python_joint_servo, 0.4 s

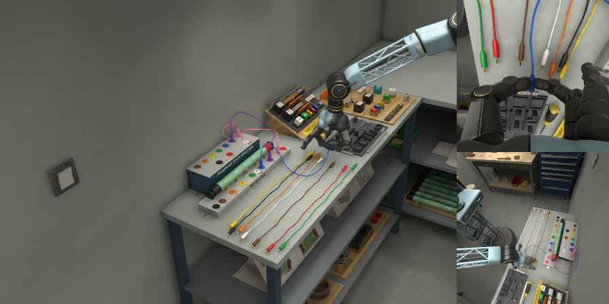R joints 64 70 62 99 105 -57 -155, 708 -284 54, 7 -1 -100, 100 3 7, 3, tips 0 -15 158, 30 100 174, 0 11 161, -30 100 174. Torso joints 605. Base. Camera 141 1331 1099, 46 -71 -52, -86 -51 -7
arm.servo_j([1.126, 1.226, 1.082, 1.728, 1.827, -1.002, -2.709])
arm.gripper.move(0.003)
arm.move_thumb(0.000, -0.015, 0.158)
arm.move_index(0.030, 0.100, 0.174)
arm.move_middle(0.000, 0.011, 0.161)
arm.move_ring(-0.030, 0.100, 0.174)
torso.move(0.605)
base.move(0.000, 0.000, 0.000)

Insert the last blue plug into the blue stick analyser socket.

arm.servo_j([1.187, 1.078, 1.133, 1.782, 1.761, -0.866, -2.355])
arm.gripper.move(0.001)
arm.move_thumb(0.000, 0.003, 0.145)
arm.move_index(0.030, 0.099, 0.175)
arm.move_middle(0.000, -0.017, 0.140)
arm.move_ring(-0.030, 0.099, 0.175)
